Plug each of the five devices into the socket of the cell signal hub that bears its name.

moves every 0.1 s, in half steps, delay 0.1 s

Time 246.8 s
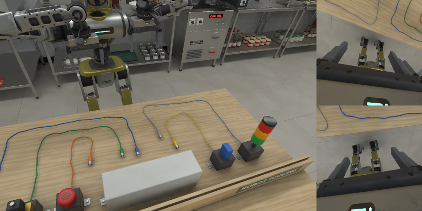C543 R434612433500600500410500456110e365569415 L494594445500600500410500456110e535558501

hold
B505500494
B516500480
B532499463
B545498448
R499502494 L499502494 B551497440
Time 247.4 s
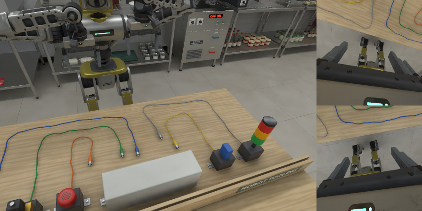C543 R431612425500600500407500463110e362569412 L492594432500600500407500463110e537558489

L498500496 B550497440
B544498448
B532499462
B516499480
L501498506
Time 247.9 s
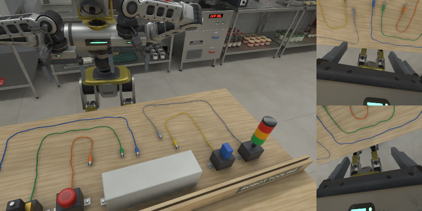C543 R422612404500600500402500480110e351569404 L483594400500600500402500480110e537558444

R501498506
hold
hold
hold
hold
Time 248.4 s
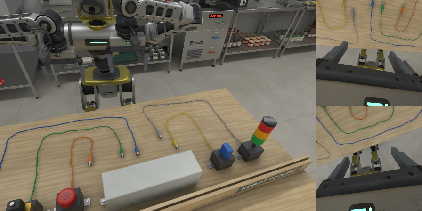C543 R421612404500600500402500481110e350569404 L482594400500600500402500481110e537558443

R500500504 L506514499497498499484
R498500510 L516532497493498499469
R496500520 L530556492487496497500
R494500529 L538576490480494496484
R492500538 L544588490478492495500
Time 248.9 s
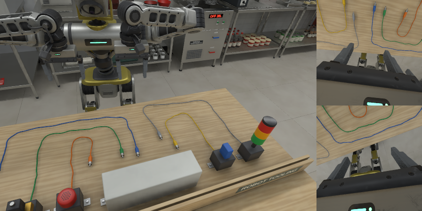C543 R420612407500600500402500481110e350569404 L487603398502600493402500478065e541561444

R492500546 L547590490478492495485e545540532
R491500549 L546590489479492495500e539538530
R491500549 L546590489479492493484e533538526
R492500542 L546590489479492493500
R494500534 L546590489477492494500
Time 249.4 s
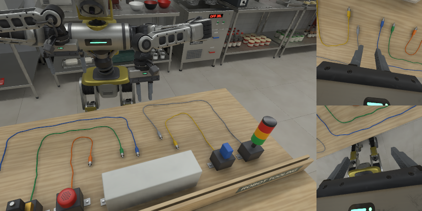C543 R418612419500600500402500481110e348567406 L499627395508596473404500471032e552572452

R495500522 L547590490479492493500
R495500513 L547588490479492493500
R498500505 L546586489479492493500
L544580490480492492500
L534562492484494495500
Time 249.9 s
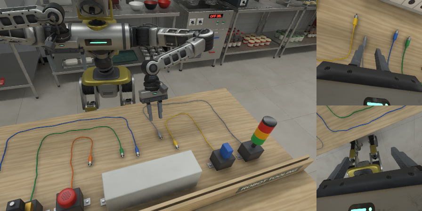C543 R417612423500600500402500481110e347566407 L511651393517588456407500464032e559585457

R500500500 L522540496489498496500
L510518497
hold
hold
hold
L501504497503500501500
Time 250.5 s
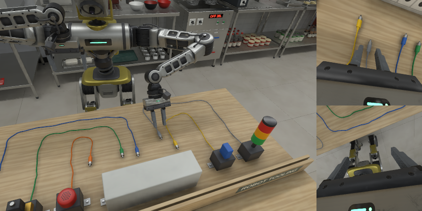C543 R417612423500600500402500481110e348566407 L515658392520585451407500462032e560591459

L500512496508500503500e495492489
L500522491517500507500
L501530488522500509500
L502540490522500509500
L501542493517500507500
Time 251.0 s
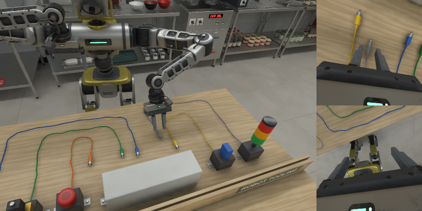C543 R417612423500600500402500481110e348566407 L515664390515591463407500462032e559590456

L500534496
L499526498503500501500
L500514500
hold
hold
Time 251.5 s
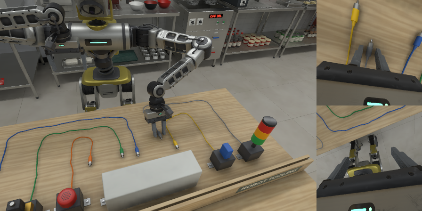C543 R417612423500600500402500481110e348566407 L515671389513594468407500462032e557592452

L501498502500500500468
hold
L500500500
hold
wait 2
L500486496
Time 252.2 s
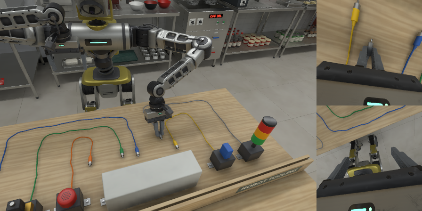C543 R417612423500600500402500481110e348566407 L515671389513594468407500462013e557592453

L503470487
L505460464500502500500
L508460440500504500500
L509474418499504498500
L510490406497504499500e465492446
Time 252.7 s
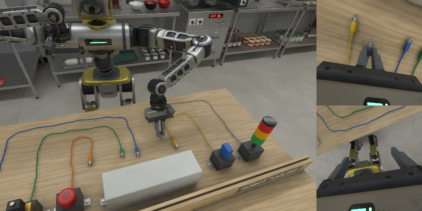C543 R417612423500600500402500481110e348566407 L517663382512594468407500464013e556590450

L510500403
L510500408498504501500
L508502429
L504502454497502499500
L503502479
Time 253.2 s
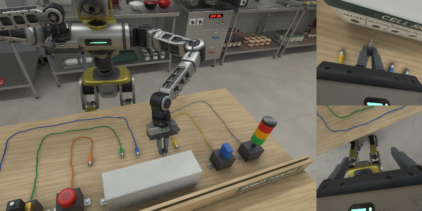C543 R417612423500600500402500481110e348566407 L519662359511594467406500467013e547590437

hold
hold
hold
hold
L504500494
L506500486503500501500
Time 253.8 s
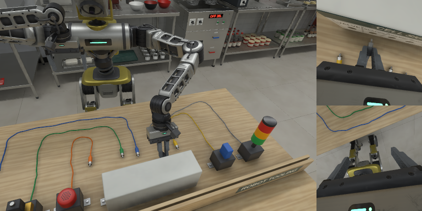C543 R417612423500600500402500481110e348566407 L519663356512593466406500467013e545591436

L505500484
L504500485
L504500485
L505500484
L508498480497500499500
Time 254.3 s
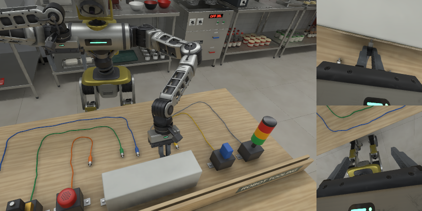C543 R417612423500600500402500481110e348566407 L521663352511594468406500467014e543591433

L510498475493500499500
L511498472492500497500
L511498472492500497500
L511498472
hold
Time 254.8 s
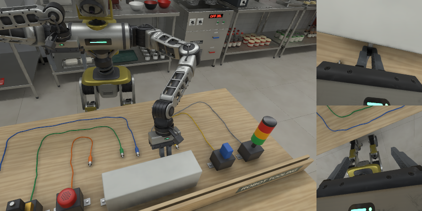C543 R417612424500600500402500481110e348566407 L521662350512594468406500467014e542592432

hold
L505500484496500500500
L504500494498500501500
L500500500501500502500
L499500503
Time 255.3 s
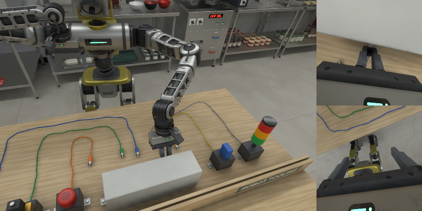C543 R417612423500600500402500481110e348566407 L521662350511594468406500467013e542592432

L498500505
hold
hold
L498500505503500501519
hold
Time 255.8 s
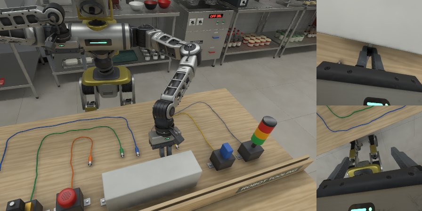C543 R417612423500600500402500481110e348566407 L521662350511594468406500467013e542592433

hold
hold
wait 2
L497486504
L489474510
L465470524499502498500
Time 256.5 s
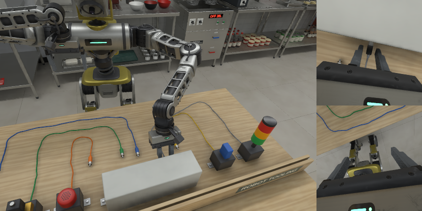C543 R417612423500600500402500481110e348566407 L521662352511595469406500467032e543591433

L443476537499504498500
L425486542
L417496543500504500500e490484494
L414502542e482484486
L422504541500504500500
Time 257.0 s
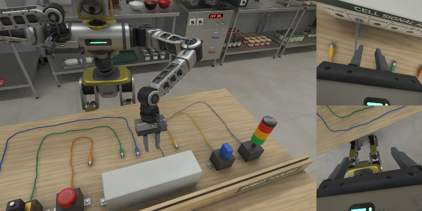C543 R417612423500600500402500481110e348566407 L508656359511594468405500469032e542587433

L440504532500504500500
L461502519
L482500509
L493500504
hold
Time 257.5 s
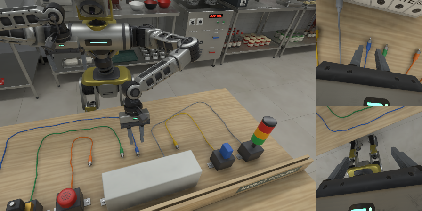C543 R417612423500600500402500481110e348566407 L492657368510594467404500471032e539585431

hold
L502516495
L503532492500502500500
L503550492
L503560492498502501500
